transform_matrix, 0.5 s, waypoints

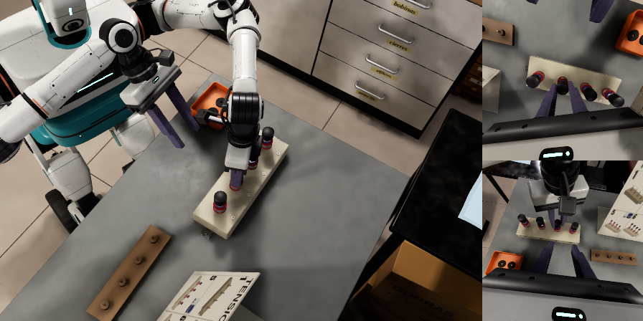R 440 65 207, 54 18 -82, 32 -95 0, 46. L 550 130 106, 0 0 -100, -66 75 0, 29. Base. Camera 957 -275 1135, -36 36 -86, 63 77 6
right matrix: 0.777 0.317 0.544 0.440 0.260 -0.948 0.181 0.065 0.573 0.001 -0.820 0.207; gripper: 0.046
left matrix: -0.750 -0.662 0.003 0.550 -0.662 0.750 -0.002 0.130 0.000 -0.004 -1.000 0.106; gripper: 0.029
base: 0.000 0.000 0.000

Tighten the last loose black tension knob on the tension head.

left matrix: -0.930 0.367 -0.001 0.550 0.367 0.930 -0.004 0.130 0.000 -0.004 -1.000 0.106; gripper: 0.019
